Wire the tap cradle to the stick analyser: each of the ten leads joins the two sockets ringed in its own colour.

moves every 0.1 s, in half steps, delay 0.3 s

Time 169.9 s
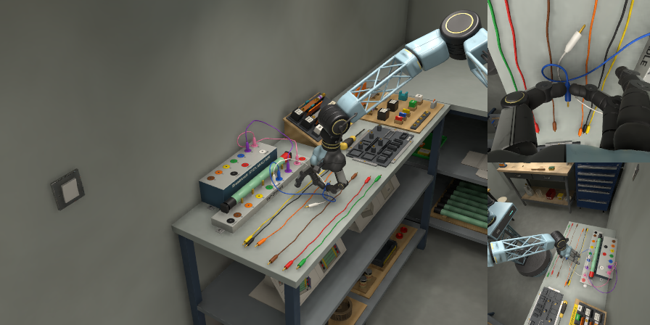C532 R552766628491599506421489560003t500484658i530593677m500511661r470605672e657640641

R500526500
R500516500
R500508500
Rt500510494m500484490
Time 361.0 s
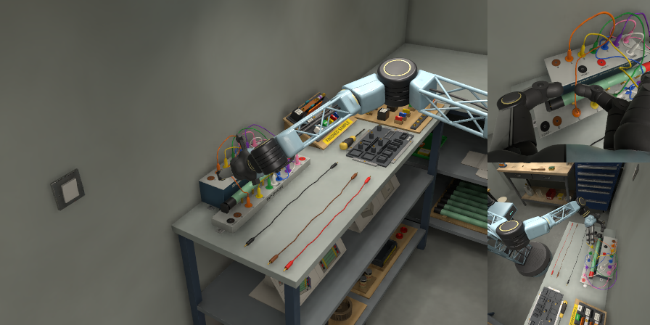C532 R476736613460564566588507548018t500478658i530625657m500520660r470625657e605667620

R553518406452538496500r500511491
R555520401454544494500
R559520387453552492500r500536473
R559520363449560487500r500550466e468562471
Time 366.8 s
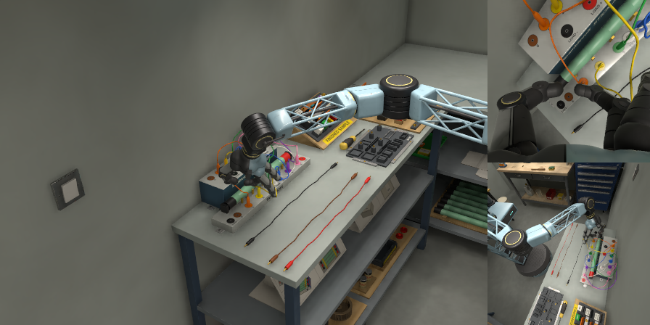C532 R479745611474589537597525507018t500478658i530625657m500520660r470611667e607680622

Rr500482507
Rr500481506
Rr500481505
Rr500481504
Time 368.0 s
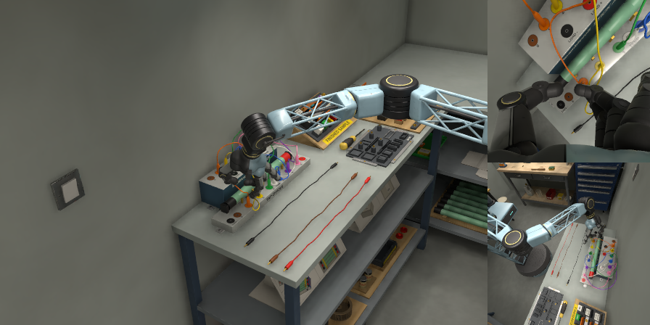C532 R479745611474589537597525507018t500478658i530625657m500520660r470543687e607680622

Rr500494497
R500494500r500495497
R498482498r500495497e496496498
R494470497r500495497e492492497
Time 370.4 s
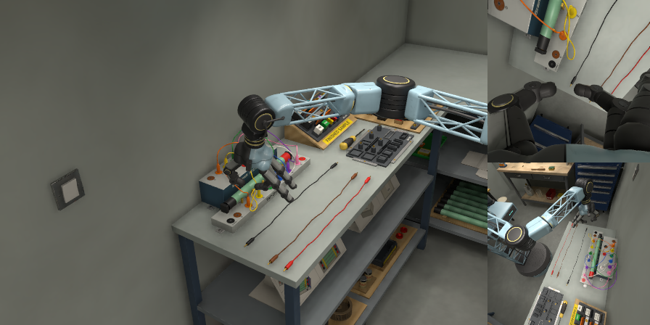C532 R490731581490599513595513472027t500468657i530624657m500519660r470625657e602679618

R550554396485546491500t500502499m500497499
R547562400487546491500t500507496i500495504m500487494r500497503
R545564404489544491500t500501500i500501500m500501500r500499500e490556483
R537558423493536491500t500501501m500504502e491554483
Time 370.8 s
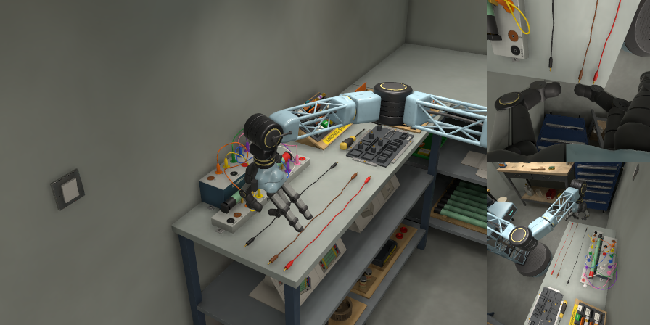C532 R500740559498600502583502444020t500476658i530624657m500519660r470625657e600683616

R527550444495526493500r500502498
R515536469496514498500
R510528483m500501500
hold
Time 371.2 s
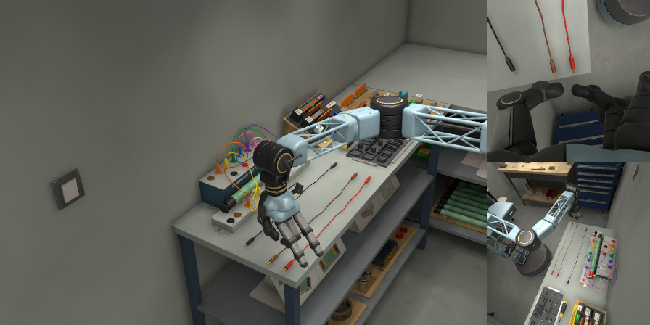C532 R509752540504600495562493422014t500479657i530624657m500517659r470623658e599694613

R502506498
hold
hold
hold
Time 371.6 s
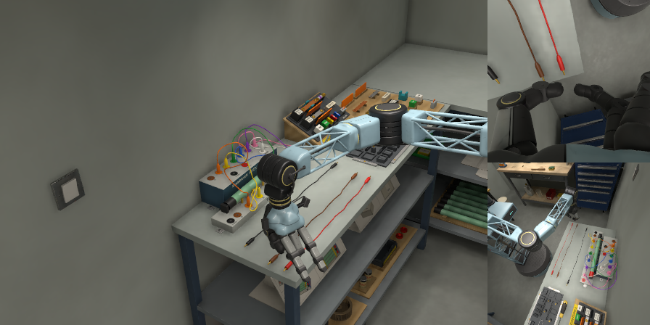C532 R512758535505600493557492418017t500479658i530625657m500519660r470625656e599698612

R509518517504494502500
R517540534508488505500
R520558540509484507500e528520523
R515562530509484507500e525526516
R509556517
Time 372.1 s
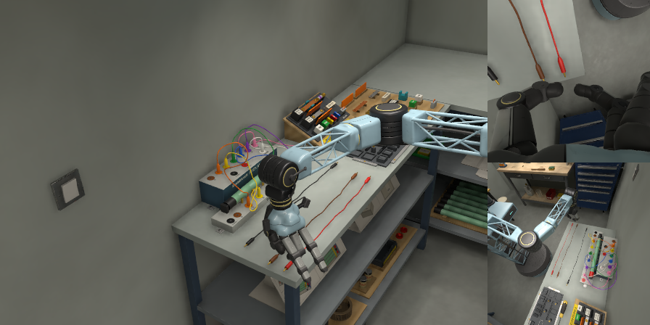C532 R513760537504600495559493420017t500478658i530625657m500519660r470625656e599698613

R503542506502496502500
R500528500
R500516500
hold
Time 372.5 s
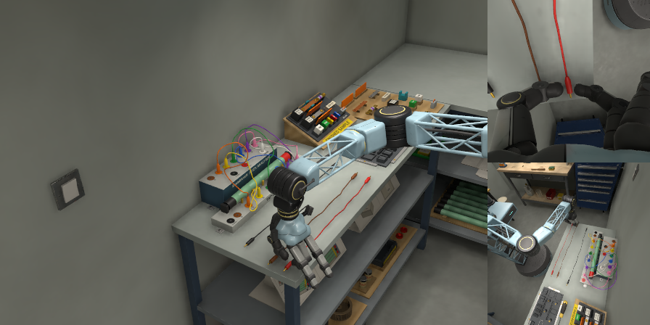C532 R515772543500600500566500425017t500478658i530625657m500519660r470625656e604702616

hold
hold
R500498500t500501500m500499500
R500496500t500505500m500495500
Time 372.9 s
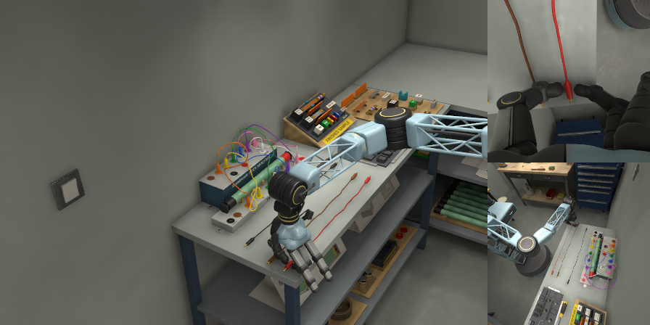C532 R515775543500600500566500425017t500479658i530625657m500519660r470625656e605704616

hold
Rt500504500m500495500
Rt500504500m500495500
Rm500495500
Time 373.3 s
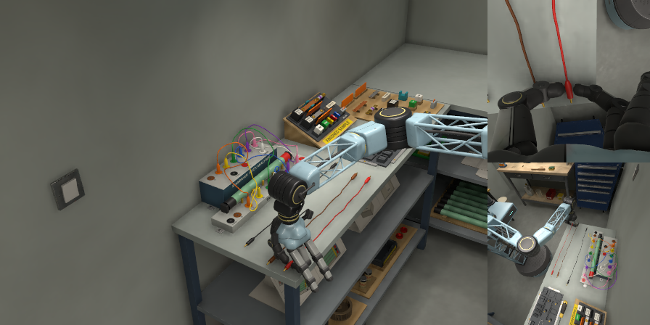C532 R515774543500600500566500425012t500481658i530625657m500517660r470625656e605704616

Rt500502498i500499501m500495497r500498501
R500498500t500503497i500495504m500493495r500494505
R500492500t500503498i500494505m500494497
R500482500i500495504
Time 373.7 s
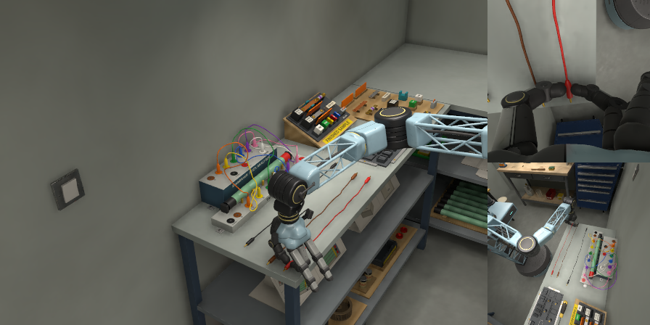C532 R515774543500600500566500425006t500484658i530625657m500513661r470625657e605704616

R500464500i500496503r500496503
R500454500t500504498i500496503m500494497r500496503e496480502
R500466500
Rt500505497i500497502m500493496r500497503
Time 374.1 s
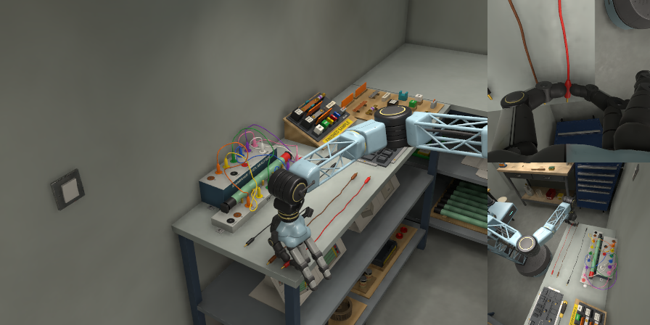C532 R515772543500600500566500425004t500484658i530619662m500512660r470619661e604703617

hold
Rt500506497i500497502m500491495r500497502
R502496502502498500500
R503478514504492504500t500507496i500498502m500489494r500498501
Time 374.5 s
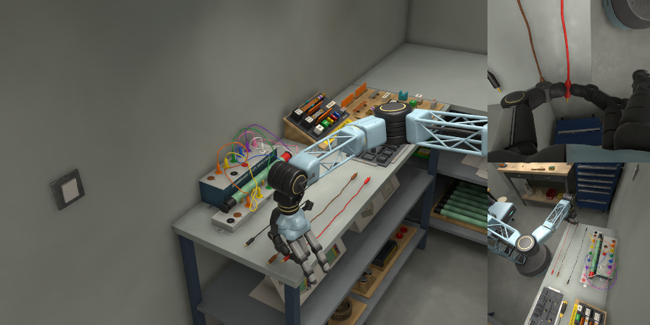C532 R515766543500600500566500425004t500484657i530615664m500512660r470616664e604700617

R507460531507484509500t500508496i500498502r500498501
R513448559510474517500e544462544
R516448584516464524500t500509496i500497502m500487493r500498502e569460560
R519452598522458526500t500509495m500486492r500498501e582458566
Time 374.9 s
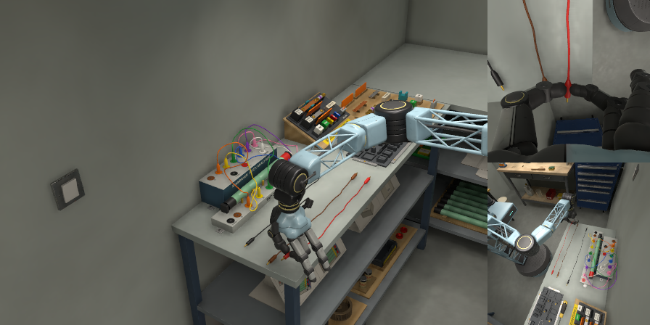C532 R515764544498600501569502428004t500484658i530613666m500512660r470612666e604699618

R521460602524458524500e587456562
R519466602526458522500t500510494i500498501m500484491r500498501e591458559
R520470606528460523500i500497501m500483490r500498501e597462555
R520472606530460521500e602464551
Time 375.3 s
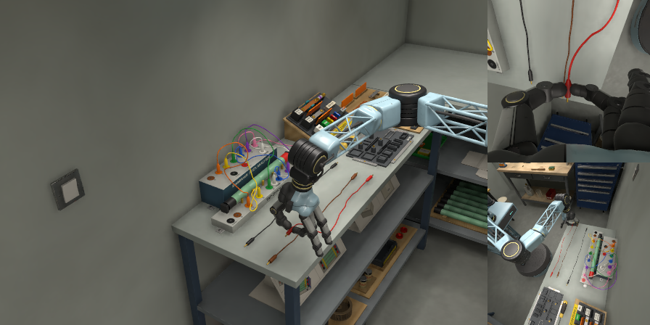C532 R518753561480597511583523449004t500485658i530610668m500512660r470610668e617690629

R520474606532462521500t500511493i500498501m500482489r500498502e604464546
R520478606534462519500
R520480608537464517500t500512492i500498502m500481488r500497502e605470536
R520482608539466518500
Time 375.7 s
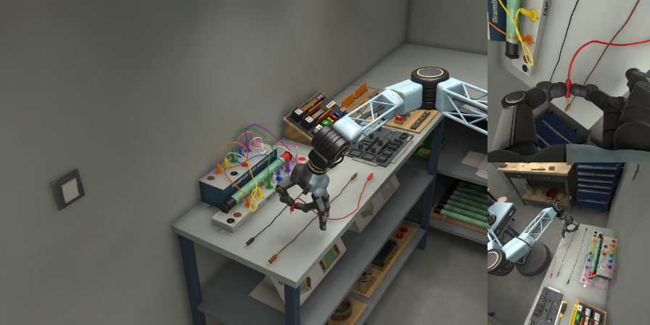C532 R522747583461589522588543481003t500485658i530607670m500512660r470607669e636682640

R520486608541468516500t500513492i500497502m500479487
R520488608543468516500r500498501e599484517
R520488608543470516500t500514491i500497501m500478486r500498501
R520492608545472514500
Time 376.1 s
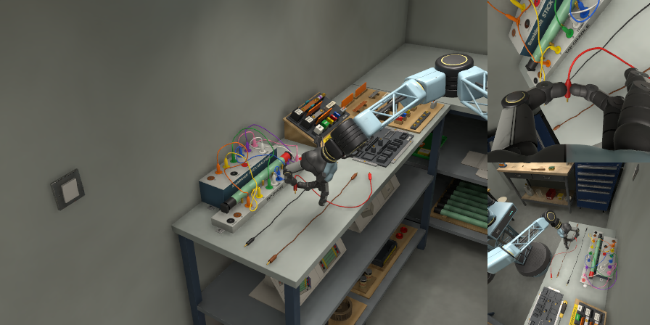C532 R525743606443576531582555516003t500485658i530605671m500512660r470605671e657676647

R520494610547474514500t500515490i500498501m500477484r500498501
R518500610547478512500e580522503
R520502610547480512500t500516489i500498501m500476483r500497501
R518504610549482513500
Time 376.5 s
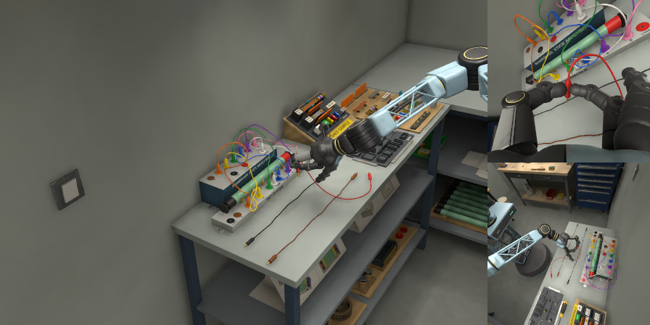C532 R529741628429558539570552550003t500485658i530602673m500512660r470603672e677672650

R518508610551484513500t500517489i500498501m500474482r500497501
R518516610553486513500i500498501r500498501
R516524610553488513500i500497501m500473481r500498501e559602487
R515532600549492511500t500518488i500497501m500472480r500498502e550622480
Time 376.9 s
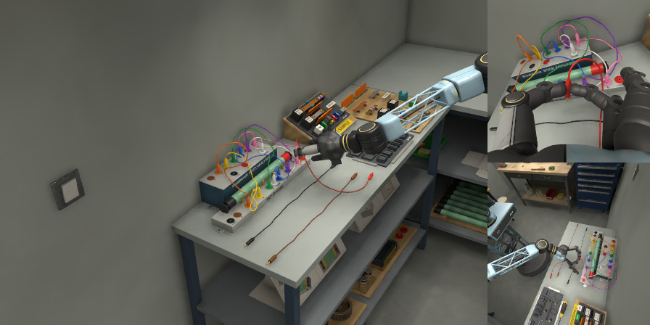C532 R532740651419538545557535574003t500485658i530600674m500512660r470600673e692676650

R514540590545494510500e541630474
R512548571539496510500t500518487i500498501m500472479r500497501
R507554551533498509500
R503550528522500506500
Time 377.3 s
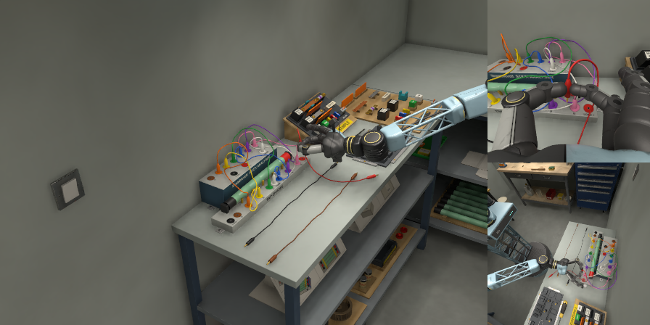C532 R535745672413515547549509587003t500485658i530597675m500512660r470598675e704693648

R501538514
R499520506502502502500
R500510500
hold
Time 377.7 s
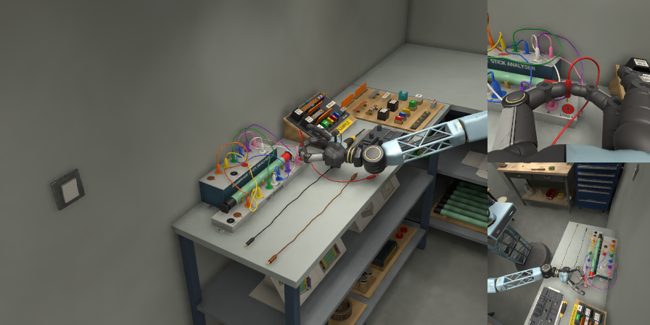C532 R537754681412502547547493588003t500485658i530595676m500512660r470595676e708715642

hold
hold
hold
hold
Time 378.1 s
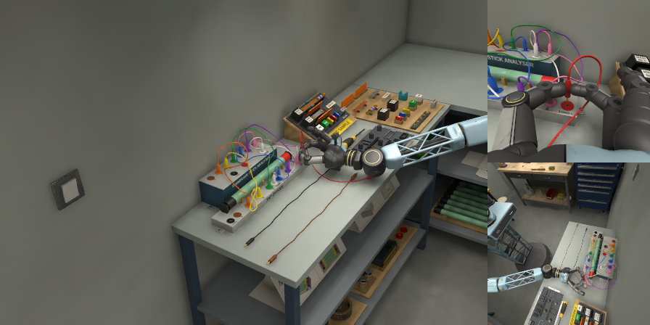C532 R537756682412501548548493588003t500485658i530595676m500512660r470595676e708719641

hold
R500504502
R500508502
R502510502
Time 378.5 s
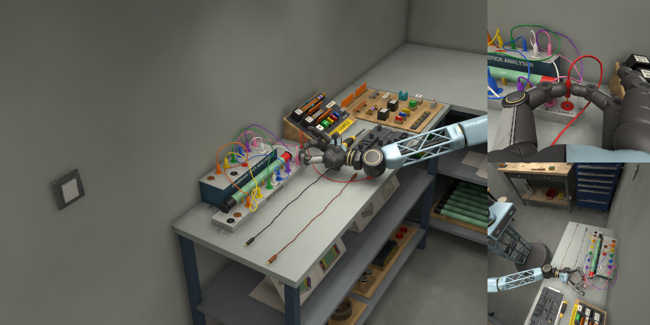C532 R537756682412501548548493588003t500485658i530595676m500512660r470595676e708719641

R500508500
R500508500e498502500
R500508500e496494504
R500508500e496494504
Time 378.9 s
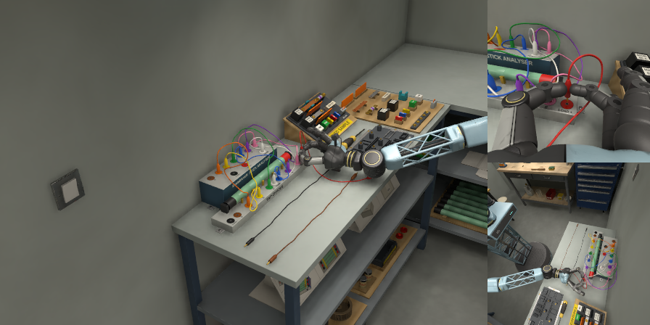C532 R537758682412501548548493587003t500485658i530595676m500512660r470595676e708720641

R500508498e498496502
hold
hold
R500500500
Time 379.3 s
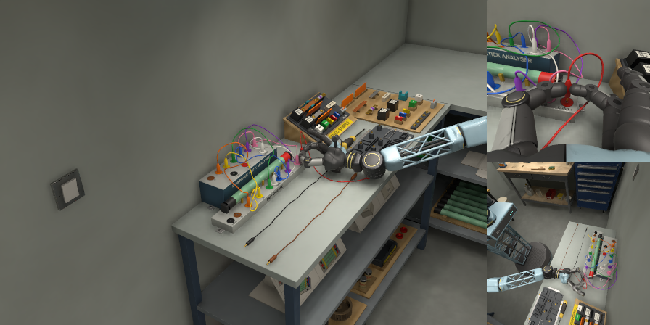C532 R537759682412501548548493587003t500485658i530595676m500512660r470595676e707720641

hold
hold
R500506500
R500512500
R500516500e496508498
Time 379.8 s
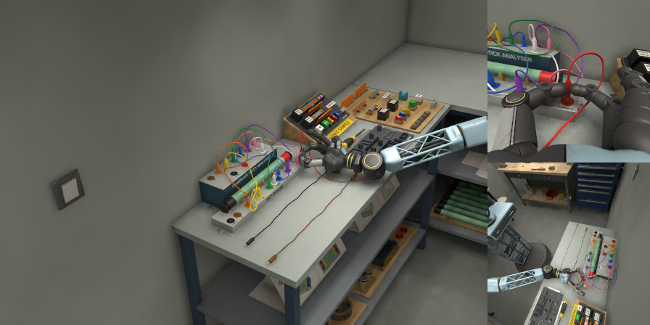C532 R537760682412501548548493588003t500485658i530595676m500512660r470595676e707719641

R500518500e494498501
R500516500e494496503
R500514498e496500502
R500512500t500519488m500471479r500500501e500504498
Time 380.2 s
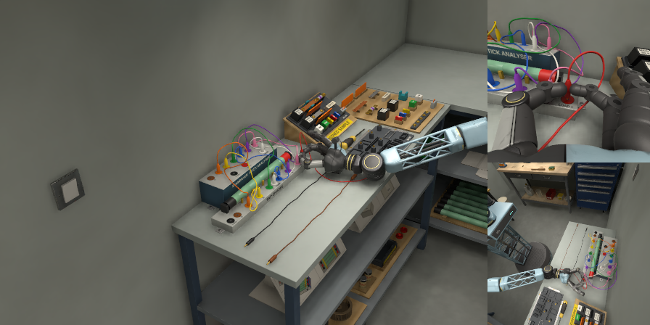C532 R537761682412501548548493587003t500485658i530595676m500512660r470595676e706720641

Re500504498
hold
hold
hold
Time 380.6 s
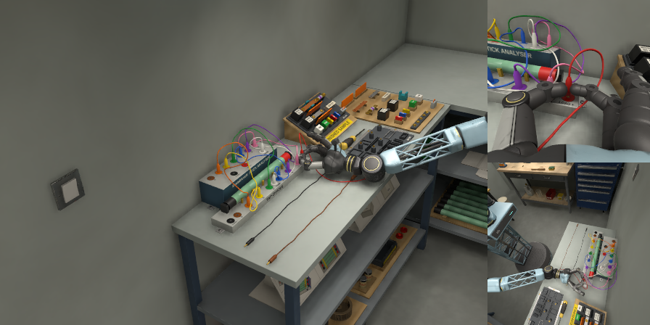C532 R537763682412501548548493588003t500486658i530595676m500512661r470595676e706720641

Rm500470478
R502504500t500516489i500502499m500473480r500503498
Rt500507494i500512494m500485489r500514492
R500502500t500496499i500522487m500501497r500520489
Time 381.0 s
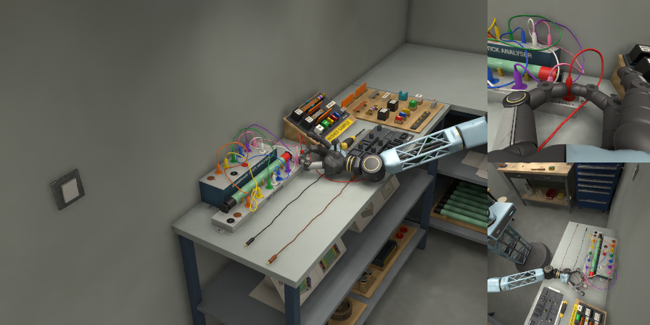C532 R537763682412501548548493588003t500486658i530595676m500512661r470595677e705720641

Rt500492500i500521487m500508499r500521487
Rt500492501i500515490m500509500r500515489
Rt500494501i500510493m500508501
R500498502501496494500t500498500i500506495m500502500r500505496
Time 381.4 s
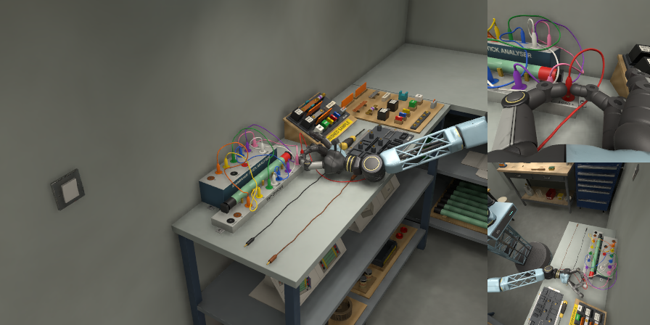C532 R537763682412502548548493588005t500484657i530611667m500513660r470612668e706719641

R500492504499490484500t500499500r500505496
R499486506496486474500i500502498r500504496
R497486506495484469500i500503497
R496486504495484467500r500503497e475368528
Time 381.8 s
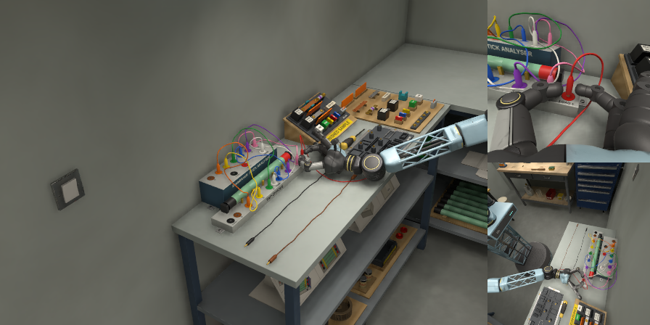C532 R537763682412504547546492588019t500478657i530623659m500521660r470622660e705718642

R496488504497484468500e466370521
R498486504497484468500e456360516
R497486506497482468500i500504496e445358509
R497488506497486472500e452382502
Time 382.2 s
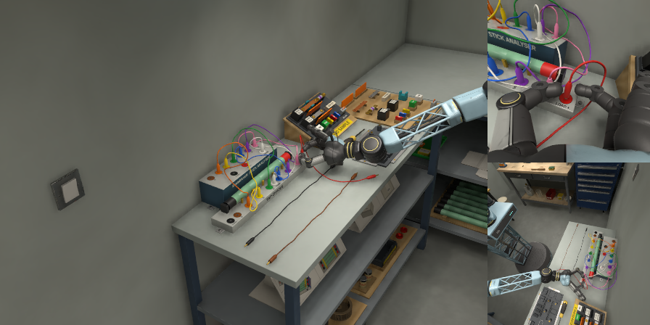C532 R536761683410524536534486593019t500478658i530622659m500520660r470621660e703695648

Re468432499
hold
hold
hold
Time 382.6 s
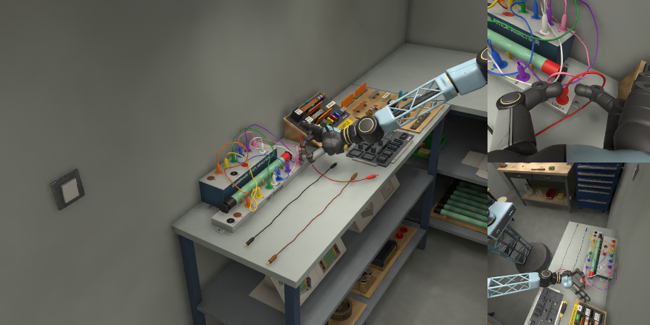C532 R536759684413541526521482596019t500478658i530622659m500520660r470622659e694670650

hold
R500500498t500503500i500503498m500497500r500502498
R500498496t500505500m500495500
Rm500495500
R498500498t500504500m500495500r500503497
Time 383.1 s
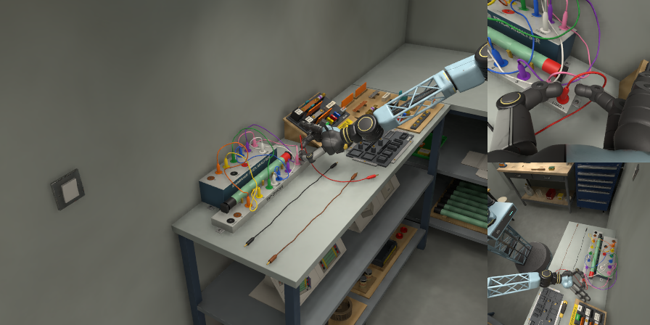C532 R536759683413542526520482596019t500478658i530622659m500520660r470622659e692667650

R498502500498500496500t500503500m500495500
R498504502497500492500t500503500m500495500
R498508502t500501499i500500501m500496498
R498516500t500508494i500494505m500486491r500501499
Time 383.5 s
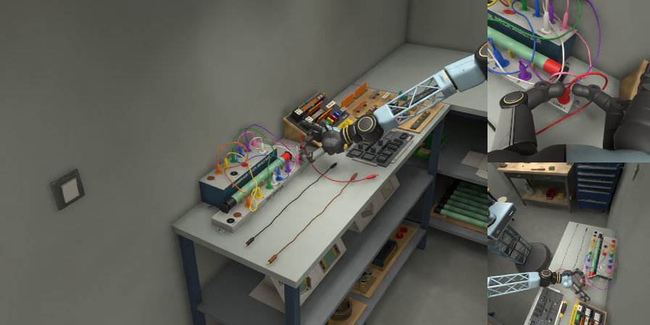C532 R536759683413542526520482596009t500482658i530624657m500515660r470621660e692667650

R500522500t500514490i500493506m500477483r500497502
R500524500t500516490i500490508m500474482r500494505
R500524500t500516490i500494505m500474483r500493505
R502526502i500496503m500474485r500495503
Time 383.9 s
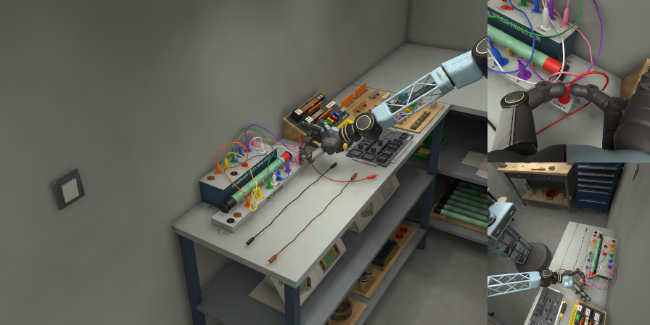C532 R536760683415546526520483597005t500484657i530624658m500512659r470620661e689663650

Ri500498501r500496503
Ri500498501r500493504
Ri500498501
Ri500495503r500497502
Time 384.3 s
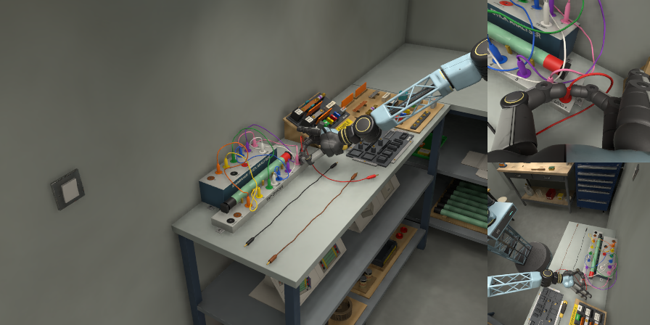C532 R535762683415546525520483597003t500484656i530611668m500511657r470611668e689665650

Ri500494503r500495502
hold
Ri500495502r500497502
Ri500495503r500495502
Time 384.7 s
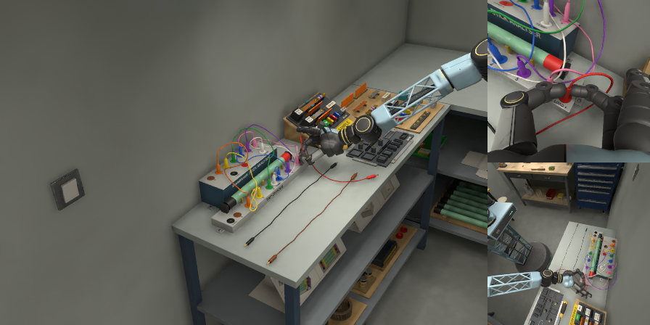C532 R535762683415546525520483597003t500484656i530607670m500511657r470605672e689665650

Ri500494503r500496502
R502508502r500498501
R502498502r500498501
R500496500
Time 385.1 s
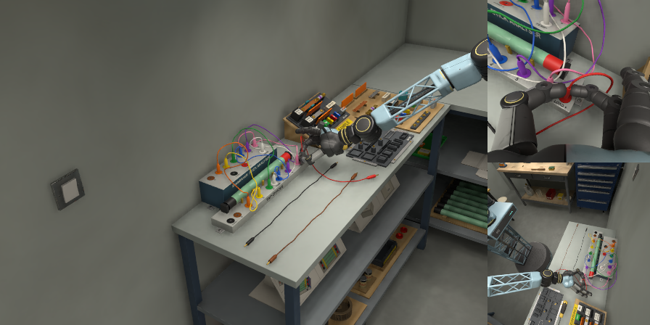C532 R535762683415546525520483597003t500484656i530599674m500511657r470598675e689665650

hold
R500498502t500518490i500498500m500474483
hold
Ri500499500
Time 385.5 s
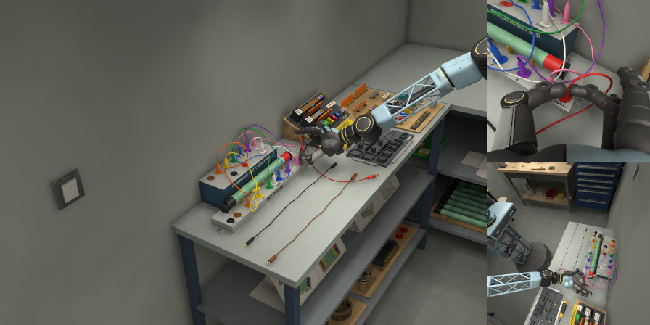C532 R535761683415546525520483597003t500484657i530596676m500511658r470596676e689664650

Rt500512492i500509496m500481488r500507496
Rt500503497i500517491m500496497r500520488
Rt500496500i500522487m500507501r500521487
Rt500495500m500509501r500519487
Rt500495501i500514490m500509502r500513490
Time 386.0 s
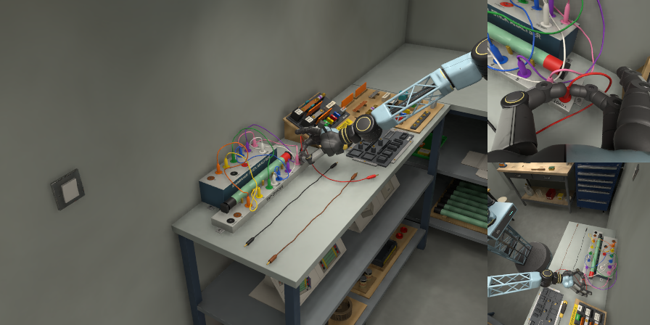C532 R536761683415546525520483597003t500484657i530596675m500511659r470597676e689664650

Rt500496501i500510492m500505501
Rt500499500i500506495m500501500
Rm500499500
R500502498i500501499
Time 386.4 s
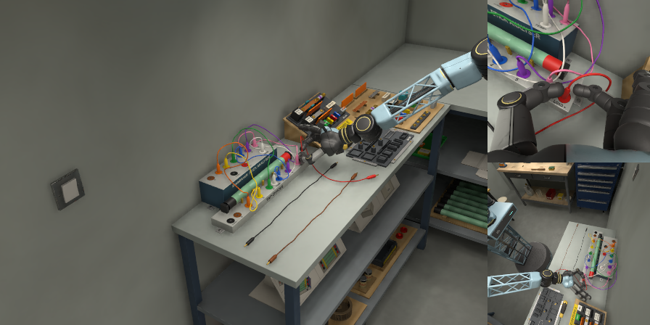C532 R535761683415546526520483597015t500479657i530619662m500518660r470621660e689664650

hold
hold
R504498498
R514496495i500502498
R525492492
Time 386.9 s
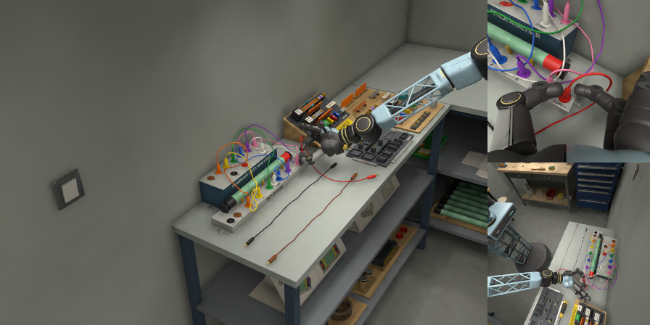C532 R535761683415546525520483597017t500478657i530624658m500519660r470624657e689664650

R537484487
R545474486502500498500
R545462486509502495500e523434488
R539452486517504490500e494402481
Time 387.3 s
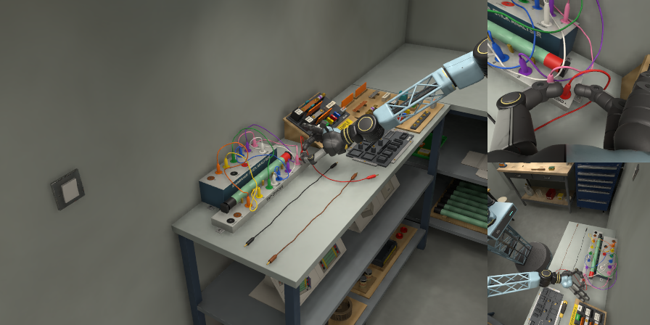C532 R538760682415546526520483597017t500478657i530623659m500519660r470624657e691663650

R536448481524506484500e474380474
R538446479528506480500e463370465
R540446480528504476500e462374458
R540448480527502472500e462374450
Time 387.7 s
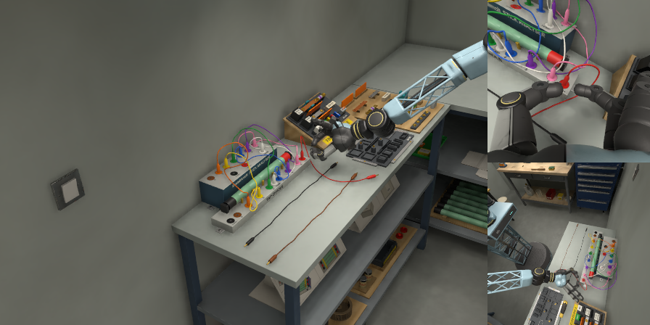C532 R547753680417547530521477595017t500478658i530623659m500519660r470624657e696650647

R542448478523500466500e461376442
R543450474519496466500e458376434
R541456472515492465500e454378428
R539462471511490467500e447384419
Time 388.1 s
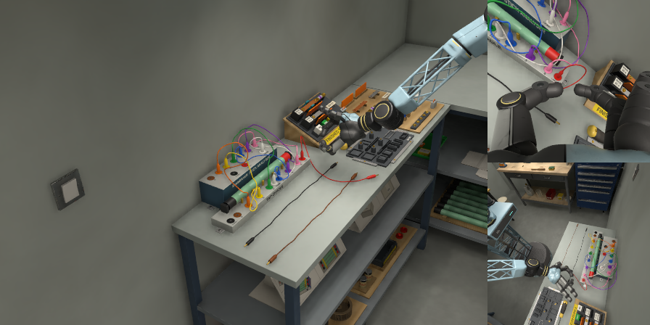C532 R555743676425552541518456588017t500478658i530623659m500519660r470624657e690626639

R539466473507490468500e444388413
R543466468503486466500e444392405
R550468462501482464500e445398397
R556476457497478462500e446408393
